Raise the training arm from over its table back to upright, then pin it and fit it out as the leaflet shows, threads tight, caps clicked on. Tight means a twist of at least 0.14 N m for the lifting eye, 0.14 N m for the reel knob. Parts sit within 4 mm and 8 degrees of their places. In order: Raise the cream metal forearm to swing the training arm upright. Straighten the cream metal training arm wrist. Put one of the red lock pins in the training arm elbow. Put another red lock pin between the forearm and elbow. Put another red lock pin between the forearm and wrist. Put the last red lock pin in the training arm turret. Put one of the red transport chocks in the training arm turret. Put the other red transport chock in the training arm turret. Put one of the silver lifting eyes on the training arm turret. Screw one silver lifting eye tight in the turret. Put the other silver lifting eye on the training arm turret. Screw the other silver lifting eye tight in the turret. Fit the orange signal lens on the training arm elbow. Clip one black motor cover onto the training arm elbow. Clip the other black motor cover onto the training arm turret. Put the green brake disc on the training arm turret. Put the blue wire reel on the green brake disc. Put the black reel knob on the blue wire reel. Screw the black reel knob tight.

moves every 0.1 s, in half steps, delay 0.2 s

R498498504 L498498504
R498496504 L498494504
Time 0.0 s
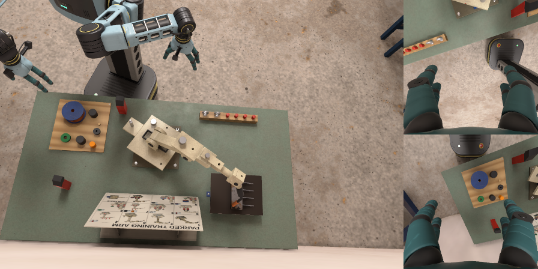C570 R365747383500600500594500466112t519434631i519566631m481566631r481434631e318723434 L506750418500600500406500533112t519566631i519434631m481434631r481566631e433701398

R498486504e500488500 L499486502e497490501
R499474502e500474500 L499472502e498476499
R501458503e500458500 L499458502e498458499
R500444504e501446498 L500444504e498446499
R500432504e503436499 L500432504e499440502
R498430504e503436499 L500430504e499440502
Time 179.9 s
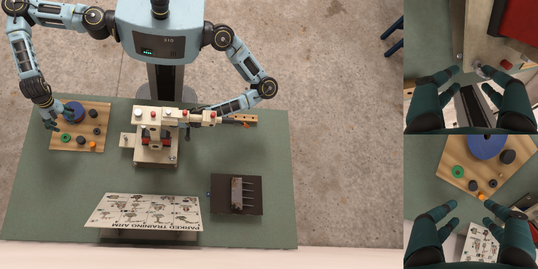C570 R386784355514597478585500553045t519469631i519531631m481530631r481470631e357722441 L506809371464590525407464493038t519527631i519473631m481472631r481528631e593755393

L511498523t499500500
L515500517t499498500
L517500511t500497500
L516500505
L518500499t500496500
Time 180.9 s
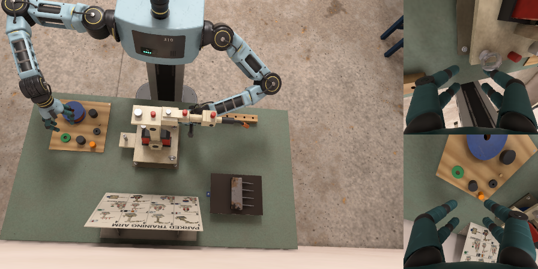C570 R386784356514596478585500553045t519469631i519531631m481530631r481470631e357722440 L509809375464590525407464494040t518529632i519473631m481472631r481528631e597753396

L505498472
L501498472
L495496476
L489492480t501503501
L485492487500500500500t501504501
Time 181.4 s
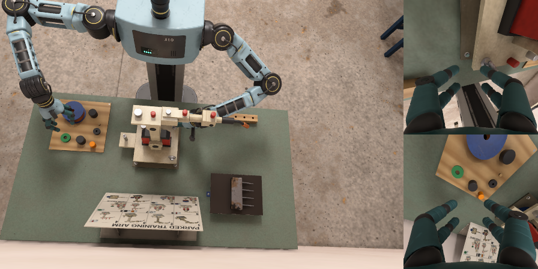C570 R386784355514597478585500553045t519469631i519531631m481530631r481470631e357722440 L511809370464590525407464494034t518523630i519473631m481472631r481528631e596752395

L486492491t501505501
L484496497t500506501
L484500501t500507501
L482504507
L484506511t500507501
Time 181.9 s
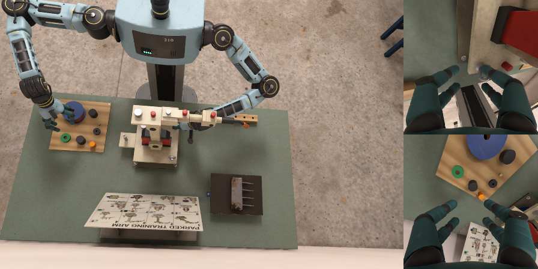C570 R386784355514597478585500553045t519469631i519531631m481530631r481470631e357722440 L509808367464590526407464493036t519524631i519473631m481472631r481528631e594753393

L486504511t500508501
Lt499507501
hold
L498500506
Lt499501500
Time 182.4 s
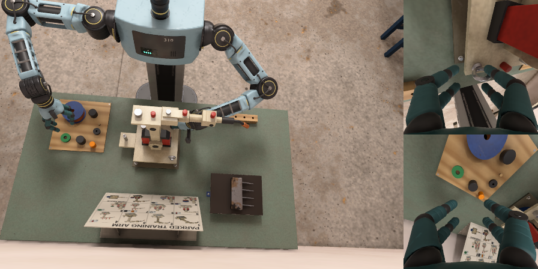C570 R386784355514597478585500553045t519469631i519531631m481530631r481470631e357722441 L506809368464590525407464493042t519531631i519473631m481472631r481528631e593755392

hold
Lt499500500
Lt500499500
hold
Lt500498500
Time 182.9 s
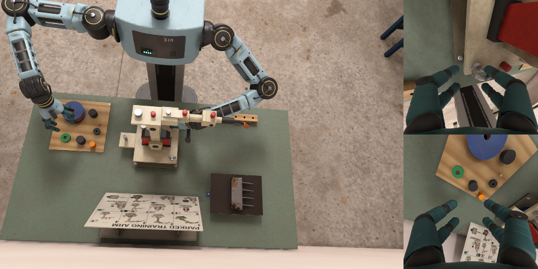C570 R386784355514597478585500553045t519469631i519531631m481530631r481470631e357722441 L506809369464590525407464493042t518531632i519473631m481472631r481528631e593755392

L500500506
L499502512
L497502520t500498499
L497502524
L501500526
L503500526t500499500
